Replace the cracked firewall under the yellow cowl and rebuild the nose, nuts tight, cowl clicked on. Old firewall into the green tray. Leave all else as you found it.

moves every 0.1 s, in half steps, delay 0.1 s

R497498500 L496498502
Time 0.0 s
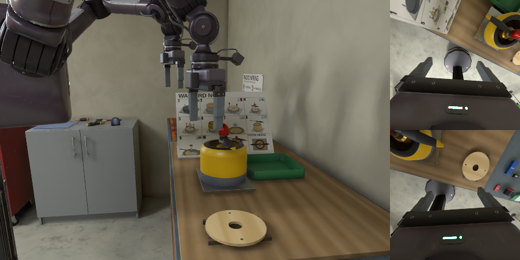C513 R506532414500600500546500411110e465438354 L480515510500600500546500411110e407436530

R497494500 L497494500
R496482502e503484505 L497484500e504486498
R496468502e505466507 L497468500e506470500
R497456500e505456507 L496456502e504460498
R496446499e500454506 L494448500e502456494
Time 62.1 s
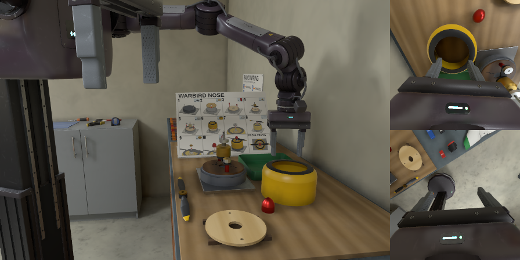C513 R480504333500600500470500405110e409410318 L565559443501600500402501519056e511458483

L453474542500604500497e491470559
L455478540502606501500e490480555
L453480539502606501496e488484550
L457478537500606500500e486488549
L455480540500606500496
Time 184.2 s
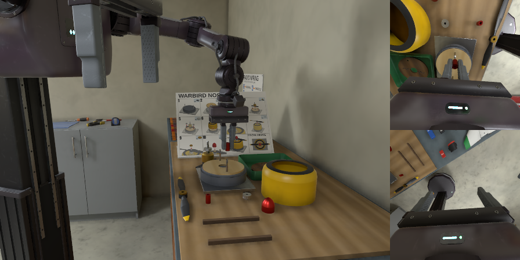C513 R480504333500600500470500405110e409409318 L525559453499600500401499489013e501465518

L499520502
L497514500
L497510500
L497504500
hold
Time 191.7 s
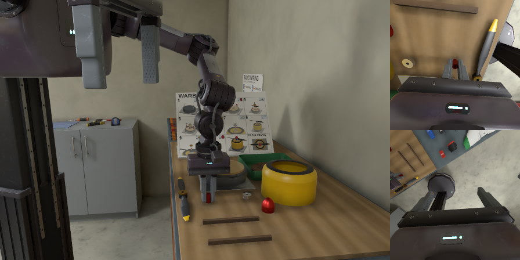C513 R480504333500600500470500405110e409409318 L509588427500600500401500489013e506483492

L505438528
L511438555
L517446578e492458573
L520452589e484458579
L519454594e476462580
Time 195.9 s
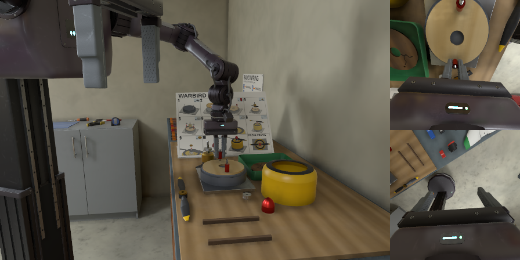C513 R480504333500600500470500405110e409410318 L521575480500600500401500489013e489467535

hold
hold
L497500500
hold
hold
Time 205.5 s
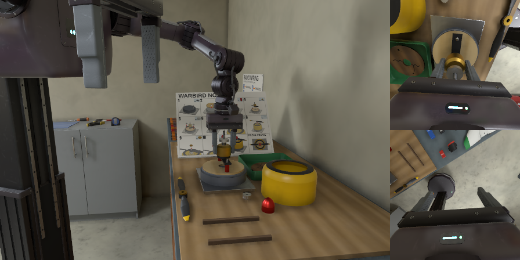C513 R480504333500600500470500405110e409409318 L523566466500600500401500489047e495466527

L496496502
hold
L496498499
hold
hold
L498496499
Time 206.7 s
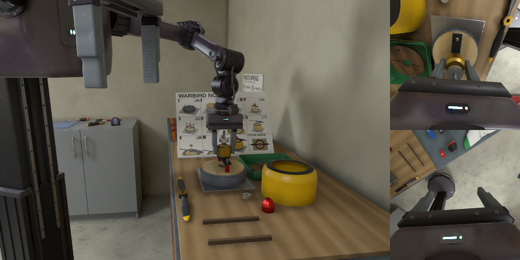C513 R480504333500600500470500405110e409409318 L523566466500600500401500489047e495466527

hold
L497502500500502500519
hold
hold
L497502500500500500500
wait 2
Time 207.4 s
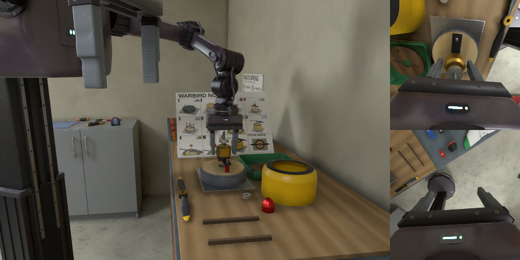C513 R480504333500600500470500405110e409409318 L523567466500600500401500489066e495467527

L496490502
L497476503
L498454499500498500500
L500432494500494500500e503472500
L510446474500476500491
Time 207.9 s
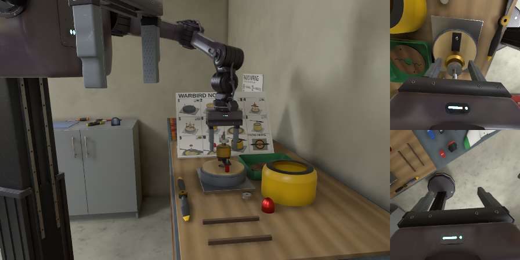C513 R480504333500600500470500405110e409409318 L523562466500600500401500489066e495465528

L521492442500446500500
L528534419500424500483
L535552411500420500500
L532558414500420500475
L530558417498422499500
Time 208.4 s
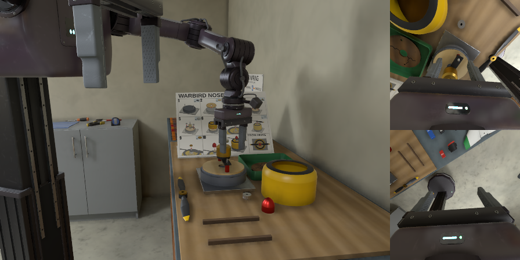C513 R480504333500600500470500405110e410409318 L530562450500600500419500441055e503468514

L526558427500430497496e518540409
L520556443500446497500
L512552465498466499500
L505546488498484499500
L502534501
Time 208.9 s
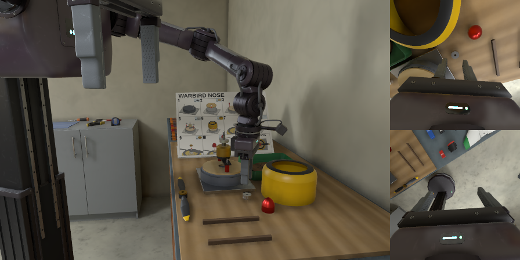C513 R480504333500600500470500405110e409409318 L536578432500600500463500407037e507479493

L499522504
L497512503
hold
L499500502
hold
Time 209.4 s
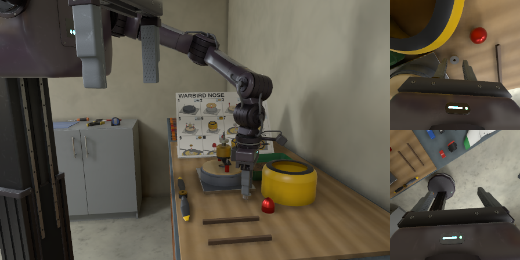C513 R480504333500600500470500405110e409409318 L537584432500600500465500406037e506482492

hold
L499508504
L499516504
L499518504500500503500
L499514502
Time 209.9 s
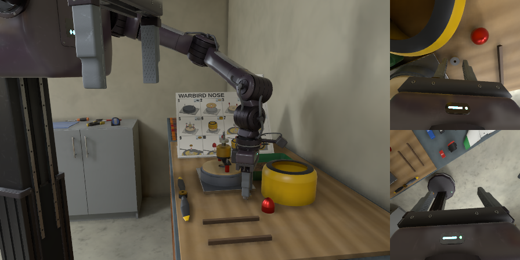C513 R480504333500600500470500405110e409409318 L537586432500600500465500406037e506483491

L497508503500500500500
L497502503501500498473
hold
hold
hold
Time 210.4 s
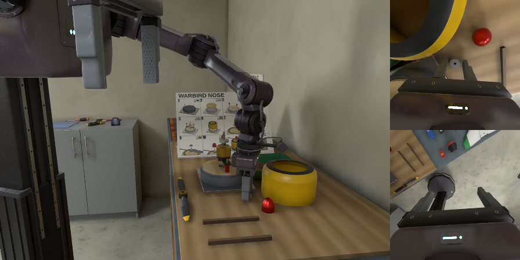C513 R480504333500600500470500405110e409409318 L537588432500600501465501406037e506484490

hold
hold
L499496502
L499486502
L497472503
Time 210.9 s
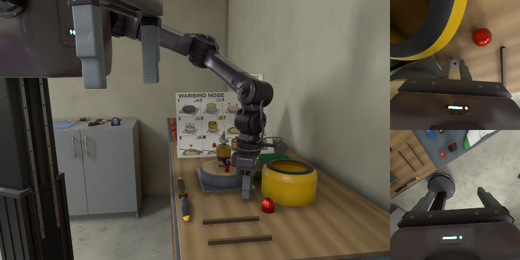C513 R480504333500600500470500405110e409409318 L537588432500600501465501406022e506484490

L496452507498498499500
L494434516499494502500e506466529
L490422533499486502500
L484420549500480500500
L480420560500476500500e493456563
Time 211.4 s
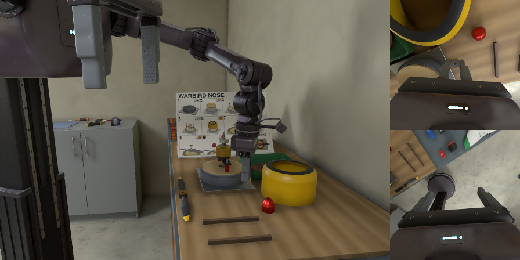C513 R480504333500600500470500405110e409409318 L536574436500600500470500405022e506477498

L480420562502474501500e494436556
L480420562502474501500e488434556
L479422561500472500500e481432558
L476424564502470501500e476430556
L476432570500470503500e467444556
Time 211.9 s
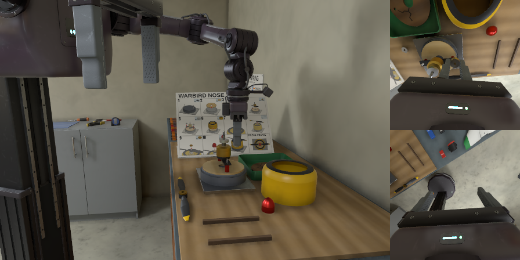C513 R480504333500600500470500405110e409409318 L531552452501600500494500400022e502461517

L474456581500466503500
L469484590500462500500
L471512589500462500500
L476536577500466500500
L483558547502480501500
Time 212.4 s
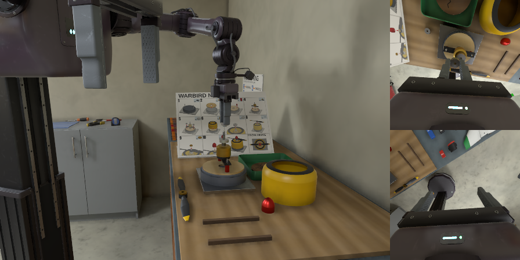C513 R480504333500600500470500405110e409409318 L524543474500600500527500404022e489455536

L494568516500492500500
L499562502
L497548497
L497530497e511502491
L497518500
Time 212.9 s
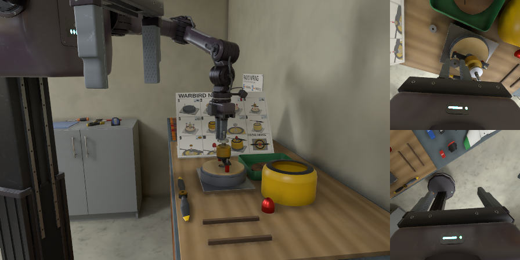C513 R481504333500600500470500405110e410409318 L522560480499600500536500407022e487460538

L499510502
L496510502
L497506500
hold
hold
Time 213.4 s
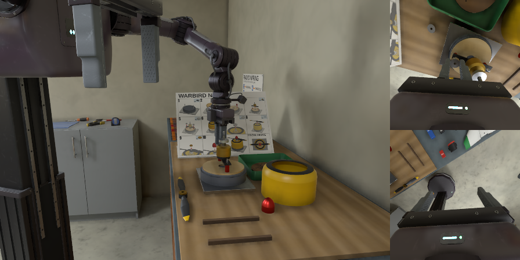C513 R480504333500600500470500405110e409409318 L522563480500600500536500407022e488461537

hold
L497498500501500498500
L497500497
L497504497
L498506499
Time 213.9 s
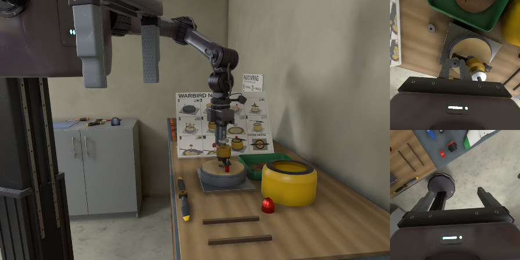C513 R480504333500600500470500405110e409409318 L522564480500600500536500407022e488461536

L497508500
L497508500
L497510500
L497510500
L499506502
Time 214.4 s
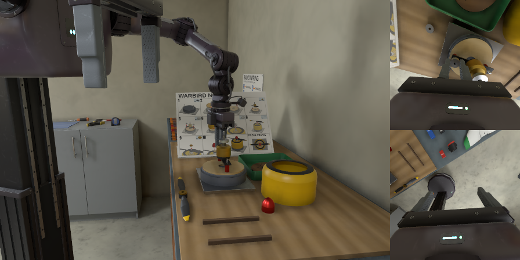C513 R480504333500600500470500405110e410409318 L522566480500600500536500407022e488462536

hold
L497500500
hold
L497500500500508500500
L497500500500550500500
L497500500500594500500
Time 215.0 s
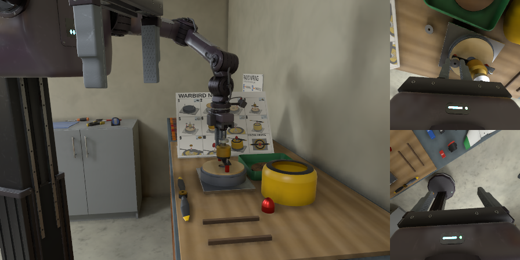C513 R480504333500600500470500405110e410409318 L522567480500600500529500404022e488462536

L497500500500614500500e509492489
L497500500500616500500
L497502500500618500500
L497502500500618500500e511488491
L497502500500618500500
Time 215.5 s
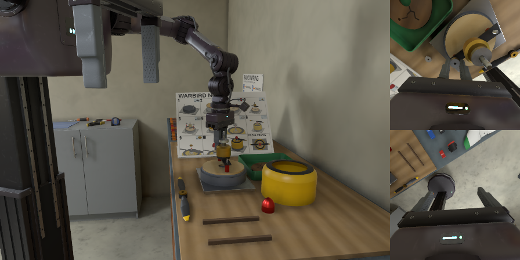C513 R480504333500600500470500405110e410409318 L522567480500600500430500429022e489460535

L497502500500618500500
L497502500500618500500
L497502500500618500500
L497502500500618500500
Re507500501 L497502500500618500500e503508497
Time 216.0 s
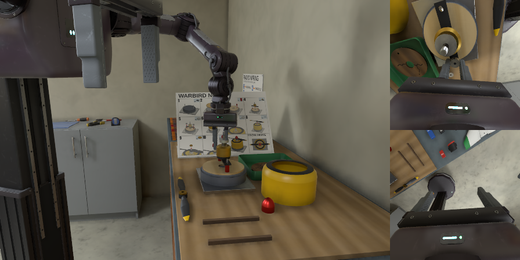C513 R480504333500600500470500405110e409409318 L522567480500600500405500532022e490458534

L497502500500616500500
L497502500500618500500
Re506500500 L497502500500618500500e504504495
L497502500500618500500
L497502500500618500500
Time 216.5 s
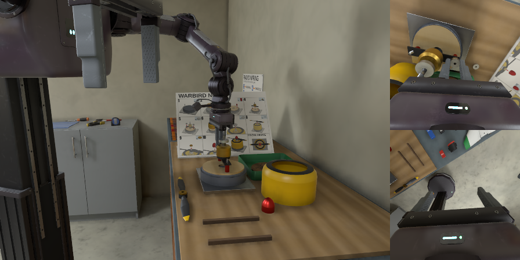C513 R480504333500600500470500405110e410410318 L522567480500600500476500597022e490458534

L497502500500618500500
Re506498502 L497502500500618500500e503506497
L497502500500618500500
L497502500500616500500
Re506498502 L497502500500618500500e504504495
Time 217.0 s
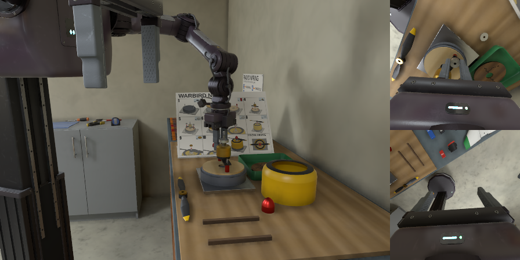C513 R480504333500600500470500405110e410409318 L522567480500600500583500555022e490458534

L497502500500618500500
L497502500500616500500
L497502500502618501500
L497502500502612501500
L497502500500576500500
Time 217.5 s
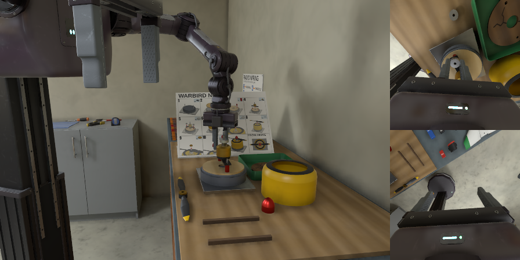C513 R480504333500600500470500405110e410409318 L522567480500600500587500450022e490457534

L497502500500536500500
hold
L497502500500502500500
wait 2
L497502500500500500510
L497502500500500500508
hold
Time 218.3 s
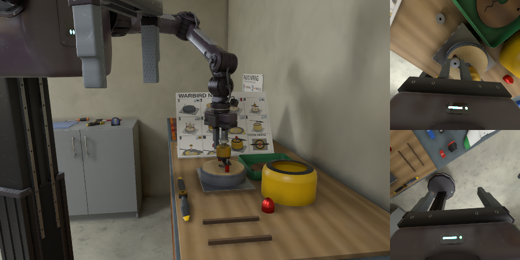C513 R480504333500600500470500405110e410409318 L522567480501600500571500429022e491457534

hold
hold
hold
L498496499500472500500e507498492
L497494500500426500500
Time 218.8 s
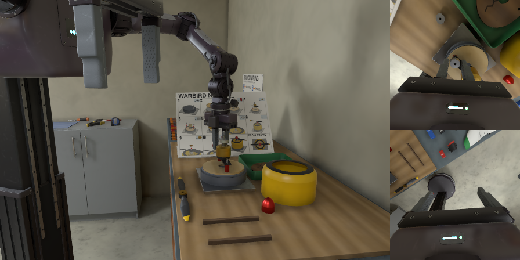C513 R480504333500600500470500405110e410409318 L522568480500600500571500429030e491457534

L497496500500394500500
L499498502500384500500
L499498502500382500500e500510500
L499498502501382498500
L498498499501382498500
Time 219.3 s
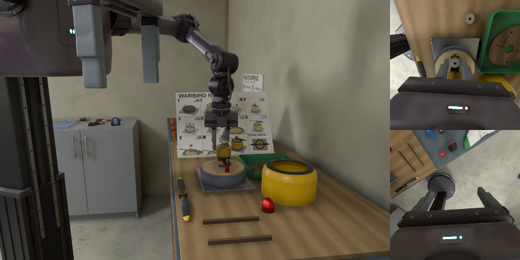C513 R480504333500600500470500405110e410409318 L522567480500600500599500514030e490459534

L497498500498382499500e500504500
L497498500498382499500
L497498500501382498500
L497498500500382500500
L497500500500382500500
